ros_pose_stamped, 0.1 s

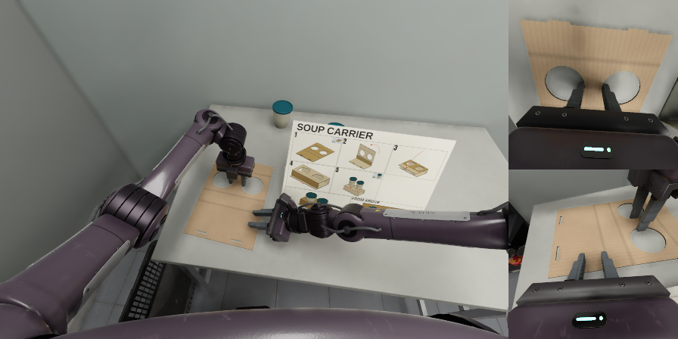R 423 -19 857, 31 78 -55, 93 -36 0, 30. L 567 35 852, 0 0 -100, -29 -96 0, 34. Base. Camera 127 -4 1510, 60 -3 -80, -4 -100 0
right_pose: {position: {x: 0.4226, y: -0.0185, z: 0.8574}, orientation: {x: -0.726, y: -0.496, z: -0.394, w: 0.268}}
right_gripper: {position: 0.0300}
left_pose: {position: {x: 0.5669, y: 0.0349, z: 0.8520}, orientation: {x: 0.990, y: -0.144, z: 0.002, w: 0.000}}
left_gripper: {position: 0.0344}
base: {forward: 0.0000, left: 0.0000, turn_left: 0.000}

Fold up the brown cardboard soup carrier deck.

right_pose: {position: {x: 0.4202, y: -0.0218, z: 0.8462}, orientation: {x: -0.733, y: -0.500, z: -0.382, w: 0.261}}
left_pose: {position: {x: 0.5680, y: 0.0350, z: 0.8521}, orientation: {x: 0.989, y: -0.144, z: 0.015, w: 0.003}}
left_gripper: {position: 0.0306}
base: {forward: 0.0000, left: -0.0001, turn_left: 0.000}
